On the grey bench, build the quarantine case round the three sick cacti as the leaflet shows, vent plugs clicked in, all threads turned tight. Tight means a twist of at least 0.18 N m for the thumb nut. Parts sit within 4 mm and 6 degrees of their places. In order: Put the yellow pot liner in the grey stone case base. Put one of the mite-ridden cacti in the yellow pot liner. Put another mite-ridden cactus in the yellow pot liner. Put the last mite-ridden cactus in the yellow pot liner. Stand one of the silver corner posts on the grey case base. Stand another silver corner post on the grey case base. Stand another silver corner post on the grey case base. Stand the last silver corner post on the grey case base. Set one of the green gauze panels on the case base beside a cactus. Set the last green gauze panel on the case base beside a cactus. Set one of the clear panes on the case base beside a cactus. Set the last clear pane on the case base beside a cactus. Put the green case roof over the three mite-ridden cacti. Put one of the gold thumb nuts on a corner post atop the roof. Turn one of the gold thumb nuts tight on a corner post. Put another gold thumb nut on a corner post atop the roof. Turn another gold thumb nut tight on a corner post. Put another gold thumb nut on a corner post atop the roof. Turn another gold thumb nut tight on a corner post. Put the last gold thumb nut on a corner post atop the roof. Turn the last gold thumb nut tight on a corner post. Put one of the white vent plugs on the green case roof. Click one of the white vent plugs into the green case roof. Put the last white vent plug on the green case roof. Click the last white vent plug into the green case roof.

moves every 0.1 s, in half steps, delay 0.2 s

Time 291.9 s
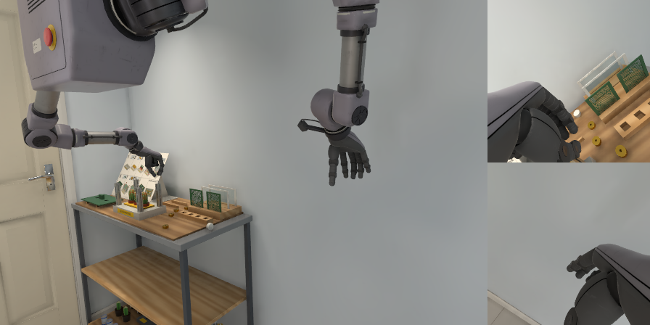C508 R565541458500600500566500576096t515488623i526605624m505606625r484606622l460602603e545425397 L397557595510599510430514430010t516465623i522440625m505440625r489460566l473462559e328503508

L498500500
L498502500t500503501i500498501m500499501
hold
L500500500
hold
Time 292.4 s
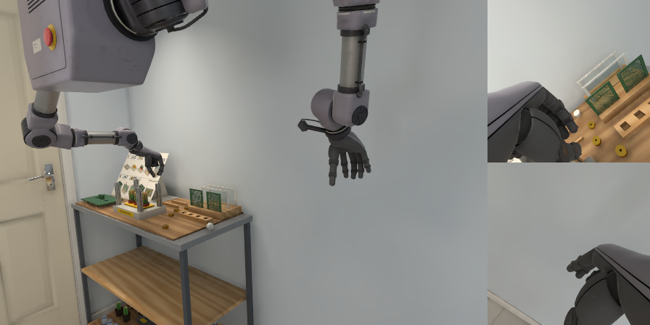C508 R565541458500600500566500576096t515488623i526605624m505606625r484606622l460602603e545425397 L397557595510599510430514430013t515467624i522439625m505439625r489460566l473463560e327503508

hold
R500504500 L500504500
R500518500e500518500 L500518500e500516500
R500534500e500536500 L500534500e498534500
R500548500e500546502 L498548498e500546500
R500550500e500546508 L500550500e504548498
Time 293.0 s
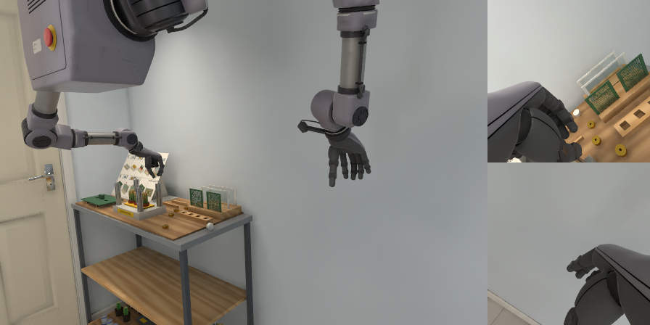C508 R565543458500600500565500576096t515488623i526605624m505606625r484606622l460602603e546426398 L397559595510599510430514430014t515467624i522438626m505439625r489460566l473463560e328504508

R500548500e500544506 L500548500e504546498
R500540500e500540498 L500540500e500540500
R500528500e498534488 L500528500e492532504
hold
hold
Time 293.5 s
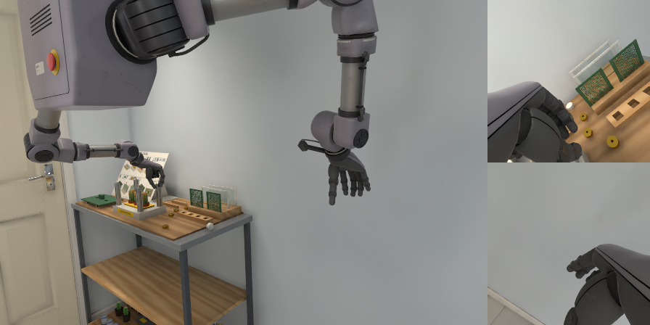C508 R565555458500600500565500576096t515488623i526605624m505606625r484606622l460602603e546438398 L397571595510599510430514430014t515467624i522438626m505439625r489460566l473463560e328516508

hold
L500502500
hold
L508500502
L532500508
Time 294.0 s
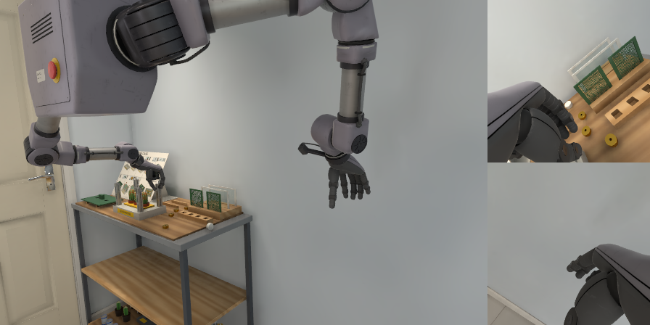C508 R565557458500600500566500576096t515488623i526605624m505606625r484606622l460602603e545440397 L397572595510599510430514430014t515467624i522438626m505439625r489460566l473463560e327518508

L556498516
L576498520
L584496523
L588498523
L588496525
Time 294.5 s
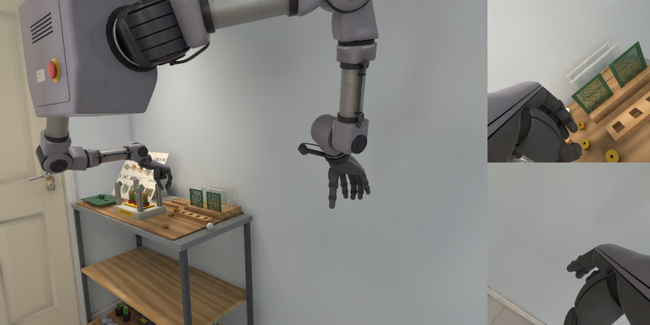C508 R565557458500600500566500576096t515488623i526605624m505606625r484606622l460602603e545440397 L407572598510599510430514430014t515467624i522438626m505439625r489460566l473463560e340526509

L586496523
L572498520
R500500500 L556500516
L540498510
L520498504
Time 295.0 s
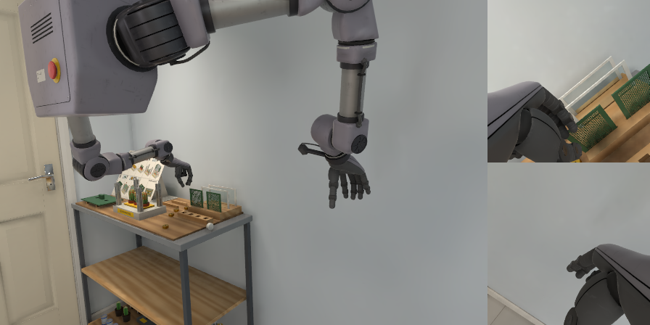C508 R565557458500600500566500576096t515488623i526605624m505606625r484606622l460602603e546440397 L429571604510599510430514430014t515467624i522438626m505439625r489460566l473463560e368533512

hold
hold
L500500500
L506506506
L516518516
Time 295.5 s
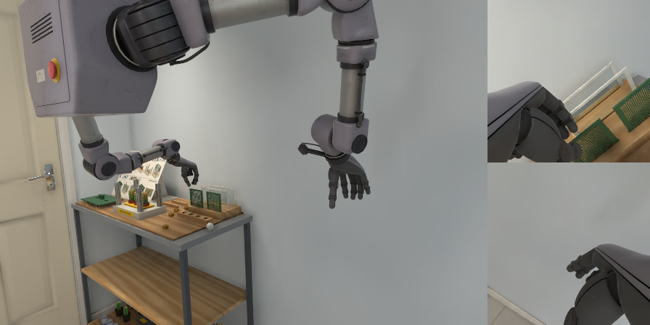C508 R565557458500600500565500576096t515488623i526605624m505606625r484606622l460602603e545440397 L435571605510599510430514430014t515467624i522438626m505439625r489460566l473463560e374533513

L522528522
L518532516
L508534508
L502532504
L502528502
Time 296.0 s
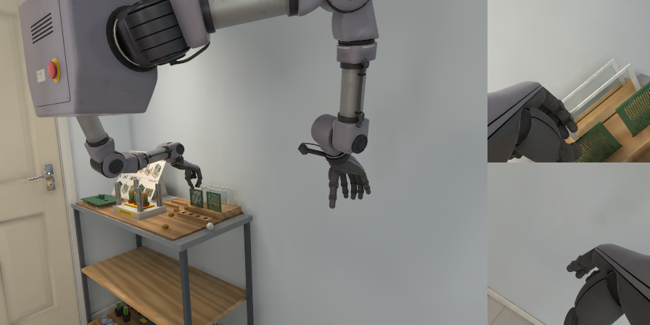C508 R565557458500600500566500576096t515488623i526605624m505606625r484606622l460602603e545440397 L438576609510599510430514430014t515467624i522438626m505439625r489460566l473463560e380532515

L502514500
hold
hold
Lt500497500i500504500m500503500
Lt500494500i499506500m500505500
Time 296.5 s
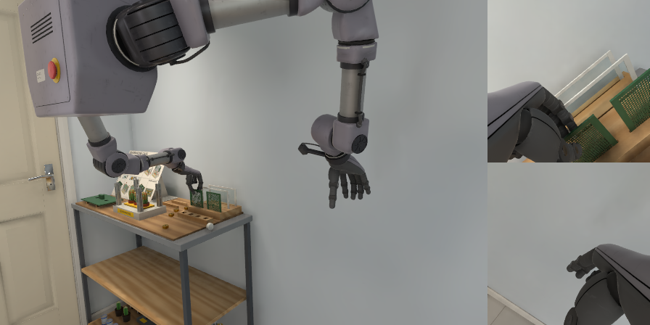C508 R565557458500600500566500576096t515488623i526605624m505606625r484606622l460602603e545440397 L439582609510599510430514430014t515467624i522438626m505439625r489460566l473463560e381532515

Lm500505500
Lt500495500i499506500m500505500
Lt500495500i499506500m500505500
Lt500495500m500505500
Lt501491497i500506498m500504498r500500499
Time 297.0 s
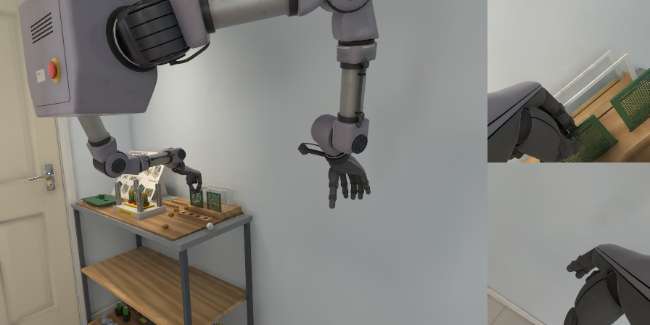C508 R565557458500600500566500576096t515488623i526605624m505606625r484606622l460602603e545440397 L439582609510599510430514430002t515462625i521445626m505445626r489460566l473463560e381532515

Lt503478490i499512494m500509494r500500497l500500498
Lt505468483i499517491m500513491
Lt505468483i499518491m500514492r500500497l500500497
L500500500i498519492m500515492r500500497
Li498520491l500500498
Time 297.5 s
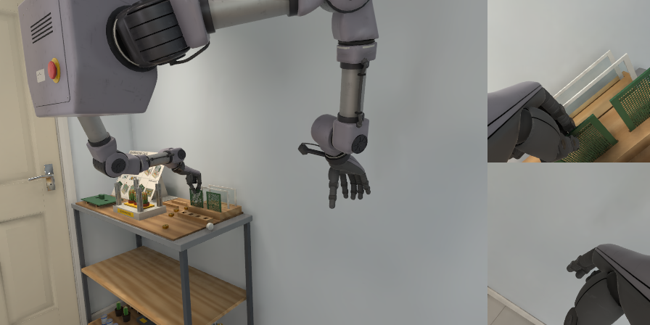C508 R565557458500600500566500576096t515488623i526605624m505606625r484606622l460602603e545440397 L439582609510599510430514430000t515459624i521446626m505447625r489460563l473463558e381532515

L500490500r500500497l500500498
L500468500r500500497l500500498
L500450500
L500446500r500499497l500499498
L498456502
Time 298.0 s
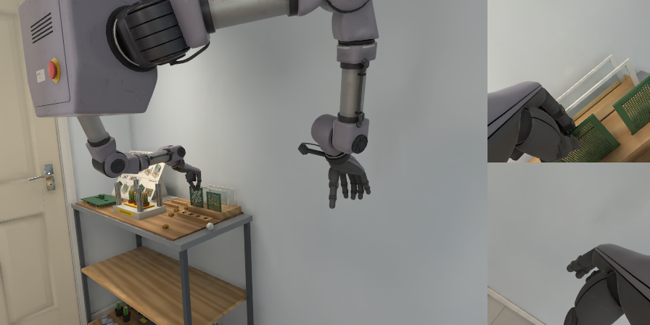C508 R565557458500600500566500576096t515488623i526605624m505606625r484606622l460602603e545440397 L439577609510599510430514430000t515459624i521447626m505447625r489460559l473463555e381532515

L498478502
Lr500499499l500499498
hold
hold
Lt504469484r500498499l500499499
hold
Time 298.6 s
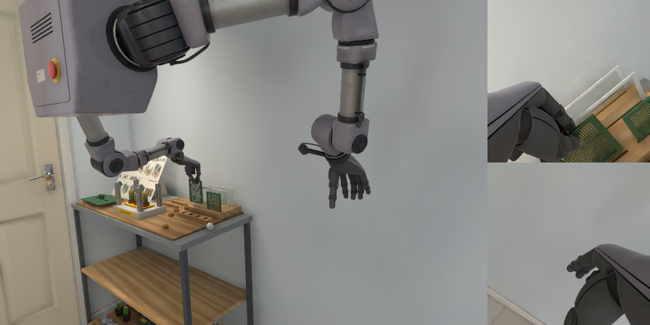C508 R565557458500600500566500576096t515488623i526605624m505606625r484606622l460602603e545440397 L438570609510599510430514430000t515459624i521447626m505447625r488458556l473461552e379531516

L502500500
hold
L502500500
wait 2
L472490508
L444482516
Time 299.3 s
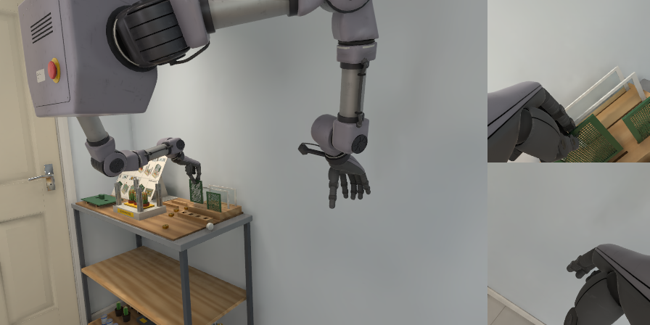C508 R565557458500600500566500576096t515488623i526605624m505606625r484606622l460602603e545440397 L439570609510599510430514430000t515459624i521447626m505447625r488457555l472460551e379531516

L424476524500496500500
L424476522500490500500
L436476518500478500500
L450482514500468500500
L456482514500464500500
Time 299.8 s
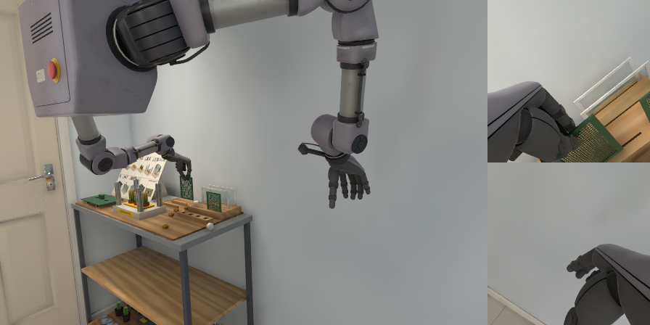C508 R565557458500600500565500576096t515488623i526605624m505606625r484606622l460602603e545440397 L425566613510599511432514428000t515459624i521447626m505447625r488457555l472460551e367529519

L452482514500462500500
L446480516500462500500
L446480516500462500500
L446478518500462500500
L446480516500462502500
